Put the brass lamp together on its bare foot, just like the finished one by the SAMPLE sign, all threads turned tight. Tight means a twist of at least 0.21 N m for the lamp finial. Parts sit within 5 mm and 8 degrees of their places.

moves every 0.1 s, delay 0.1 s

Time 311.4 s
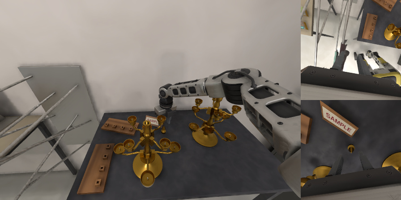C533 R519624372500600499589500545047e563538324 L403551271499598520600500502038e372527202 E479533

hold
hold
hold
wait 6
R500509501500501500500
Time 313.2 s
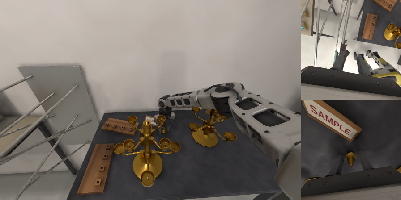C533 R519639373500600500590500544047e557549324 L403551271499598520600500502038e372527202 E479533

R500502500
hold
R501500500500500501488
R500500500
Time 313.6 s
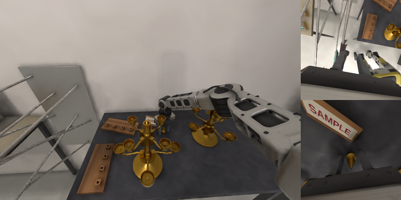C533 R519640373500600500590500545047e557549324 L403551271499598520600500502038e372527202 E479533

R500500500500500500500
hold
hold
R500500500500500500465
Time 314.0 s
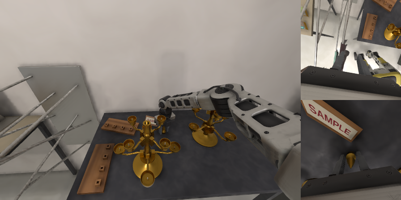C533 R519640373500600500590500545035e558549323 L403551271499598520600500502038e372527202 E479533

hold
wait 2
R500499500
R500494500e500493501
R500488500
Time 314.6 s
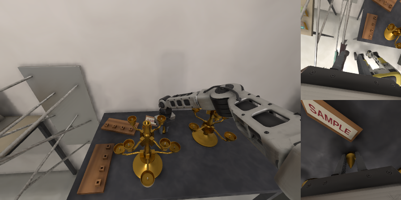C533 R519640373500600500590500545027e558549323 L403551271499598520600500502038e372527202 E479533

R500480500
R500477500
R500484500
hold
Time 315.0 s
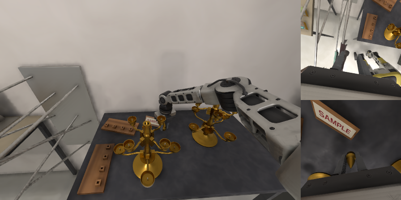C533 R519632373499600500590500545027e560544324 L403552271499598520600500502038e372527202 E479533

R500500500
hold
R498497500500499500500
R493484496500493500500
R487469492500485500500
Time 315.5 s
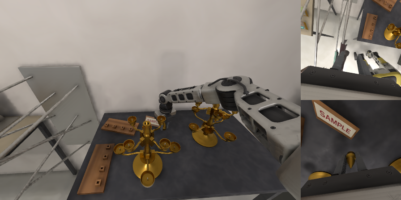C533 R518630373500600500589500546027e561542324 L403552271499598520600500502038e372527201 E479533

R483461489500476500500e503475500 Le500500500
R480459487500469500500
R480461487500465500500
R482464488500464499500
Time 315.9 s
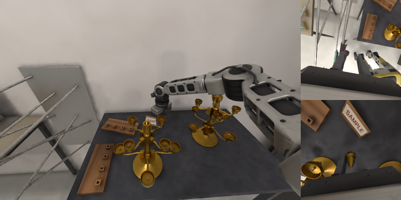C533 R512616368499600500569500572027e562534324 L403552271499598520600500502038e372527202 E479533

R484467488500465499500
R485469488499465500500e496484499
R488470487499464500500
R490470487500464500500
